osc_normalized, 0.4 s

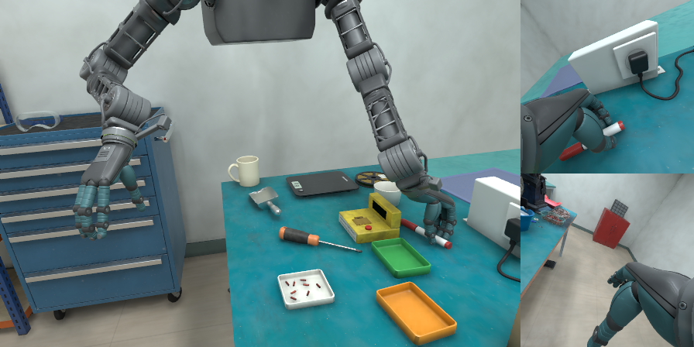R 401 -494 928, 13 2 -99, 77 -63 9, 96, tips 15 -12 123, 21 106 124, 4 106 125, -13 107 122. L 563 168 768, 17 -4 -98, 3 -100 5, 22, tips 15 -28 125, 21 -66 125, 4 -66 125, -12 -67 122. Base. Camera 984 -450 1196, -86 36 -35, 41 91 -6

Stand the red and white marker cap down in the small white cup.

[0.000, 0.000, 0.000, 0.000, 0.000, 0.000, -1.00, 0.000, 0.000, 0.000, 0.000, 0.000, 0.000, 0.000, 0.000, 0.000, 0.000, 0.000, 0.000, 0.000, 0.000, 0.000, 0.000, 0.000, 0.000, 1.00, 0.001, -0.034, 0.000, 0.000, 0.045, 0.001, 0.000, 0.034, 0.000, 0.000, 0.046, 0.000, 0.000, 0.000, 0.000]
